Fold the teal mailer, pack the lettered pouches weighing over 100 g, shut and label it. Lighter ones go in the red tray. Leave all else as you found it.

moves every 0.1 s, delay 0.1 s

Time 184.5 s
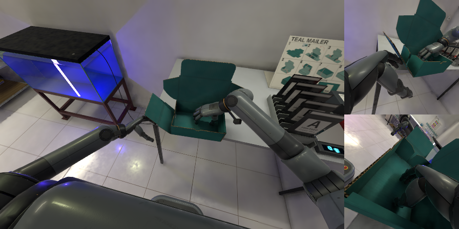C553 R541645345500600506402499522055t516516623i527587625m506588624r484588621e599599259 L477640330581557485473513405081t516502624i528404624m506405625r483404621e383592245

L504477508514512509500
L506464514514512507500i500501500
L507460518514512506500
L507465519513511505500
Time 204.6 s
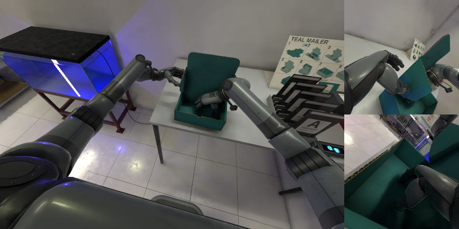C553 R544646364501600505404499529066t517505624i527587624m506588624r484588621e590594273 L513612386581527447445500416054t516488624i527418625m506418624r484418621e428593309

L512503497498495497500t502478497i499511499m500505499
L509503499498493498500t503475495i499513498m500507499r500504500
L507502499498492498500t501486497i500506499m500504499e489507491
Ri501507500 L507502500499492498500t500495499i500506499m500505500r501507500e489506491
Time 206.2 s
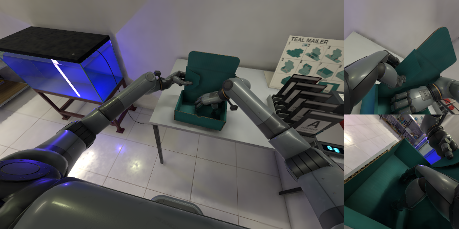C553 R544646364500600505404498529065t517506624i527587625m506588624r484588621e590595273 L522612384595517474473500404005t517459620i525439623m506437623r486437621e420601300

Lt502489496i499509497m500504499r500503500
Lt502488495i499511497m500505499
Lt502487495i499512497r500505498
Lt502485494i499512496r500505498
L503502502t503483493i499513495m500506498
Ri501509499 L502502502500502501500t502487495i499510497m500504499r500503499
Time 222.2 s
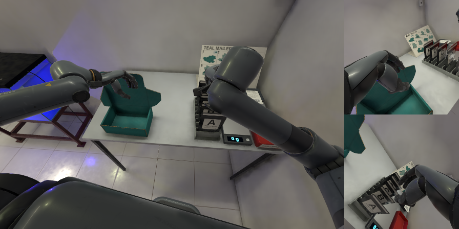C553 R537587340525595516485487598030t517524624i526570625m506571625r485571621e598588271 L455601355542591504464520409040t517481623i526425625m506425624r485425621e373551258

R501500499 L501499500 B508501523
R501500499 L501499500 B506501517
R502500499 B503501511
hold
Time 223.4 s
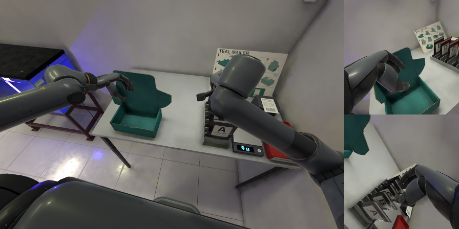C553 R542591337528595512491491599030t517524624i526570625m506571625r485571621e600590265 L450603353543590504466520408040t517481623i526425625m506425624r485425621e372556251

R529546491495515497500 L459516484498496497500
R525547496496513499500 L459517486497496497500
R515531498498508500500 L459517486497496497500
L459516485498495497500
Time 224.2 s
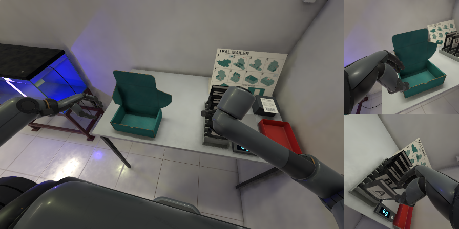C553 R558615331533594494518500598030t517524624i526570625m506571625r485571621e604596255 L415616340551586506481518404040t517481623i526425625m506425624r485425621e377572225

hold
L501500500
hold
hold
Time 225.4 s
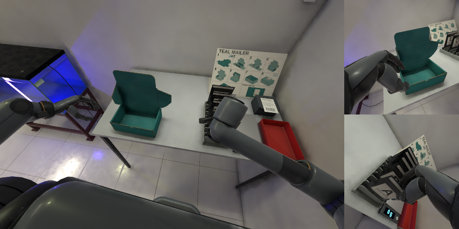C553 R557625331534594494518500598013t517533623i525562624m506563624r486563621e604598252 L411618339552585506482517403040t517481623i526425625m506425624r485425621e377572224

Rt500502501i500497500m500496500r501494500
Ri500499501m500497501r501494500
Rt499498502i500500502m500497501r501494499
Rt500503500i500497500m500495500r500494499
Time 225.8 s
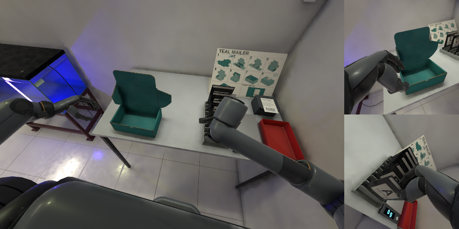C553 R557624331533594494518500598005t517537623i525558624m506559624r487557621e604598252 L411618339552585506482517403040t517481623i526425625m506425624r485425621e377572224

Rt500505500i500495500m500495500
Rt500501500i499494500m500495500r500499500
Rt500499500r500501500
Rt502515495i499493497m500496498r500498499
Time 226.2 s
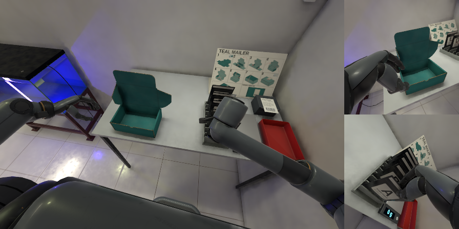C553 R557624331533594494518500598000t517538624i524555625m506554625r487553621e604598252 L411618339552585506482517403040t517481623i526425625m506425624r485425621e377572224

Rt504530486i499487492m500494495r500496498
Rt506539478i499482489m500491494r500495498
R500496500t506536480i498480489m500490494
R500476500t506534481i498479489m500489494
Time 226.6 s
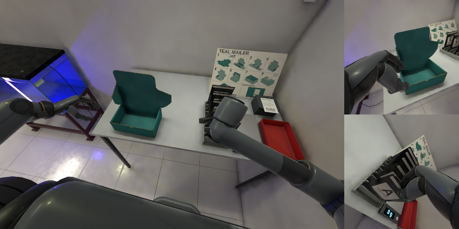C553 R557624331533594494518500598000t517542623i524554624m506553624r487552620e604598252 L411618339552585506482517403040t517481623i526425625m506425624r485425621e377572224

R500456500
R502456501
R508467503
R525483508e511488496
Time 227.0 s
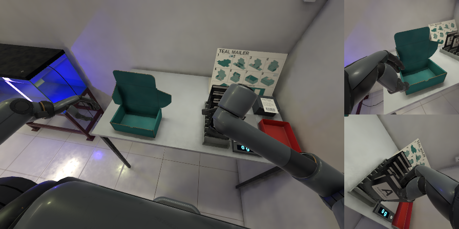C553 R558612331533594494518499598000t517542623i524554624m506553624r487552620e604595256 L411618339552585506482517403040t517481623i526425625m506425624r485425621e377572224

R542495512e519487483
R552501513e520488477
R555503512e519489475
R554504508
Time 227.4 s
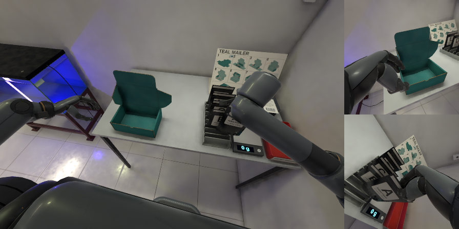C553 R573607335534594494518500598000t517542623i524554624m506553624r487552620e610590251 L411618339552585506482517403040t517481623i526425625m506425624r485425621e377572224

R552506503
R545517498
R536527495
R521524496
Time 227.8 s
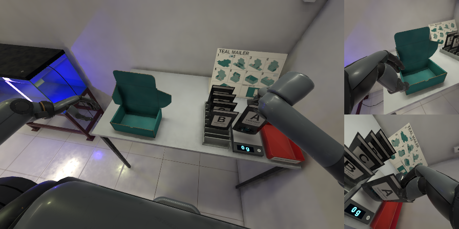C553 R595611337534594494518500598000t517542623i524554624m506553624r487552620e617587239 L411618339552585506482517403040t517481623i526425625m506425624r485425621e377572224

R507514498t504526487i499484493m500492496
Rt501509497i500494498m500497499r500499500
R498501500t500499500i500501500m500501500r500501500
Rt500499500m500501500r500502500
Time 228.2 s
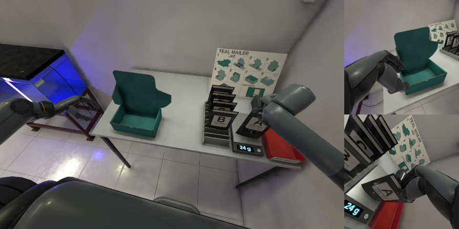C553 R600618336534594494518500598000t517542623i524555624m506553624r487551620e617588234 L411618339552585506482517403040t517481623i526425625m506425624r485425621e377572224

R500500500t500499500i500501500m500502500r500503500
Rt500498500i500502500m500502500r500503500
Rt500494500i501506500m500506500r499507500
Rt500491500i501508500m500507500r499508500
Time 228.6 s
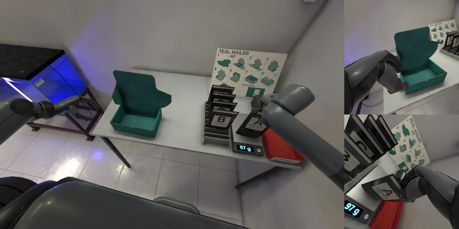C553 R600618336534594494518500598001t517539623i524557625m506556624r487554621e617588234 L411618339552585506482517403040t517481623i526425625m506425624r485425621e377572224

Rt500493500i500505500r499507500
Rm500503500
hold
hold
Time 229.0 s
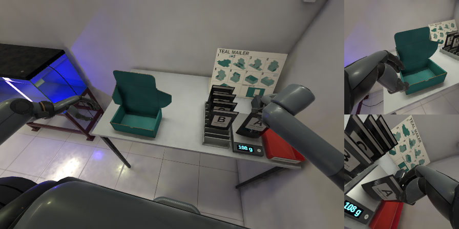C553 R600618336534594494518500598016t517531623i525563625m506563624r486563620e617588234 L411618339552585506482517403040t517481623i526425625m506425624r485425621e377572224

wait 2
Rt500504500i500495500m500495500r500496500
hold
Ri500495500m500495500r500496500
Rt500503500i500495500m500495500r500496500
Rt500503500i500495500m500495500r500496500
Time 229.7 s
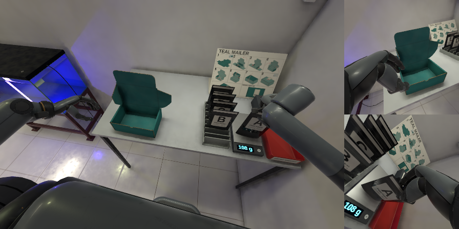C553 R600618336534594494518500598008t517534623i525559625m506558624r486559620e617588234 L411618339552585506482517403040t517481623i526425625m506425624r485425621e377572224

Ri499495500m500495500r500496500
Rt500503501i500495500m500496500r500496500
Rt500503501r500496500
Rt501506498i500496498m500498499r501494500
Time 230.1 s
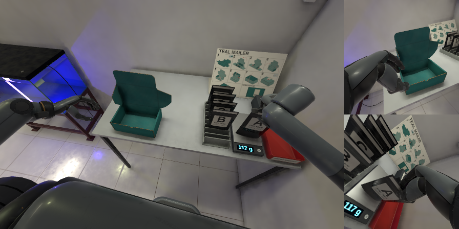C553 R600618336534594494518500598000t517536623i524554625m506553625r487555621e617588234 L411618339552585506482517403040t517481623i526425625m506425624r485425621e377572224

Rt503520491i499488494m500495497r501494500
Rt505533482i498481490m500491494
Rt505535480i498479489m500490494r500495497
R500489500501499500500i498478489m500489495r500494497
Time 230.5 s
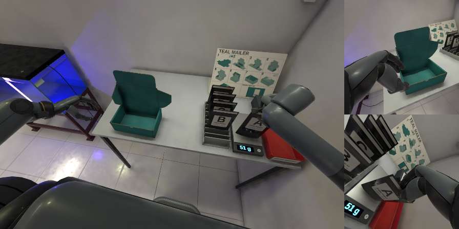C553 R600618336534594494518500598000t517539623i524552624m506551624r487549621e617588234 L411618339552585506482517403040t517481623i526425625m506425624r485425621e377572224

R500470500502498498500
R500459501504494495500r500496498
R501461503506490491500i498477488m500490494r500496498
R504466505508488489500
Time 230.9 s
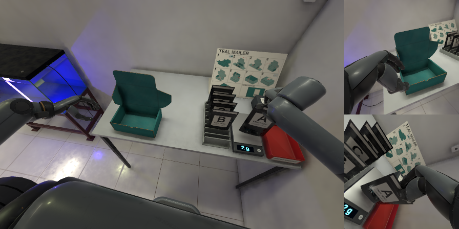C553 R600608336538593499513496599000t517540622i524552625m506550624r487548621e619584234 L411618339552585506482517403040t517481623i526425625m506425624r485425621e377572224

R506469508509487489500
R508473510509487489500e507484489
R510475512510487488500
R510477513510487488500
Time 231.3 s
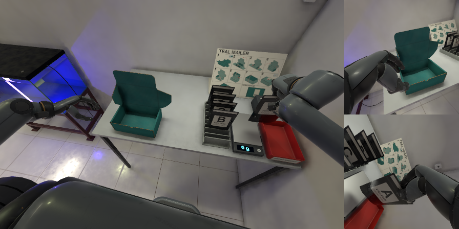C553 R603594340551584518493483598000t517540622i524552625m506550624r487548621e622578231 L411618339552585506482517403040t517481623i526425625m506425624r485425621e377572224

R510480513509487489500
R510483512509487489500
R509486511510487488500
R508489509510488488500
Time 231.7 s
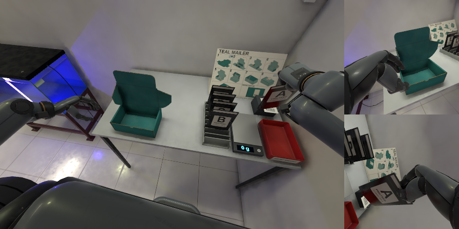C553 R607585347559571540470473592000t517540622i524552625m506550624r487548621e623574226 L411618339552585506482517403040t517481623i526425625m506425624r485425621e377572224

R506492506509488489500
R503495503509488493500
R498498501509490501500
R490499500508492509500
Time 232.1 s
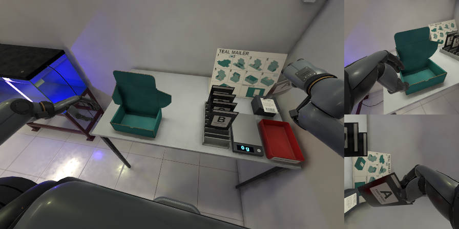C553 R610581350559555559450467580000t517540622i524553625m506550624r487549621e623574220 L411618339552585506482517403040t517481623i526425625m506425624r485425621e377572224

R480499500507492515500
R470499500507493517500
R462500501507493517500
R456500501507493517500
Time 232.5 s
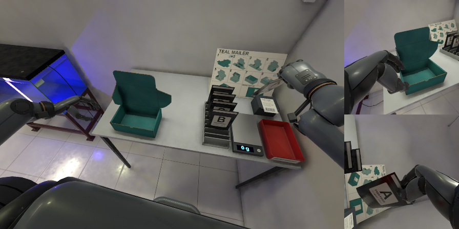C553 R603581351543557570448452571000t517540622i524553625m506550624r487549621e620583217 L411618339552585506482517403040t517481623i526425625m506425624r485425621e377572224

R452500500507493517500
R452500500507493517500
R453500500507493516500
R457500499507491515500
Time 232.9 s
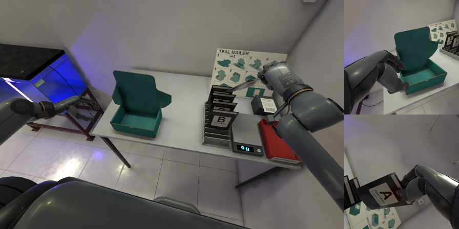C553 R581581351518557580458431559000t517540622i524553625m506551624r487549621e611599220 L411618339552585506482517403040t517481623i526425625m506425624r485425621e377572224

R462500498506489514500t505533482r500495497
R467501497505486511500
R471502496504483508500
R474502496503482506500
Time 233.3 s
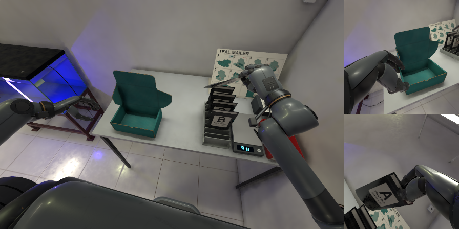C553 R564580351494551586465419546000t517540622i524553625m506550624r487549620e603608221 L411618339552585506482517403040t517481623i526425625m506425624r485425621e377572224

R475502495503481505500
R481502496503485504500
R491501498
R498499499
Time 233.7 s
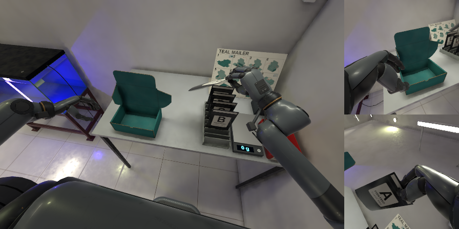C553 R553581349471547583461415534000t517540622i524553625m506550624r487549620e609602223 L411618339552585506482517403040t517481623i526425625m506425624r485425621e377572224

hold
hold
hold
R490502497501492502500
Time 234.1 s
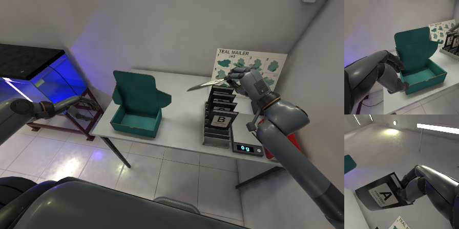C553 R551581349468546583461414532000t517540622i524553625m506550624r487549620e609601223 L411618339552585506482517403040t517481623i526425625m506425624r485425621e377572224

R479503495503484505500
R475504494503481506500
R476504494503481505500
R476505494503481505500
